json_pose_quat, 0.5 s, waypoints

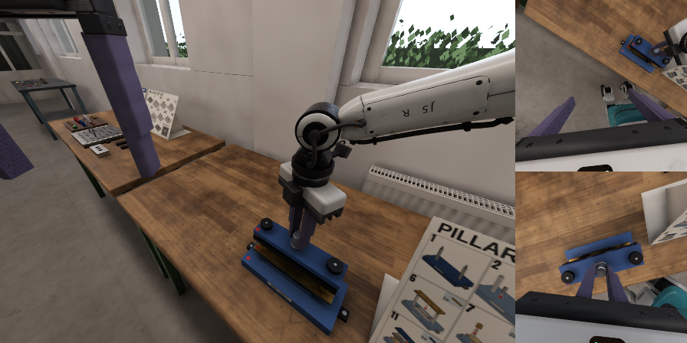R 427 -99 172, 0 0 -100, -91 -42 0, 24. L 327 179 429, 0 0 -100, 0 -100 0, 128. Base. Camera 159 -1 527, 84 -2 -55, -2 -100 0
{"right": {"position": [0.427, -0.099, 0.172], "rotation": [0.000, 0.843, -0.537, 0.000], "gripper": 0.024}, "left": {"position": [0.327, 0.179, 0.429], "rotation": [0.000, 1.000, 0.000, 0.000], "gripper": 0.128}, "base": [0.000, 0.000, 0.000]}

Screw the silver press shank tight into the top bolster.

{"right": {"rotation": [0.000, 0.721, -0.692, 0.001], "gripper": 0.039}, "left": {"position": [0.328, 0.178, 0.429]}}
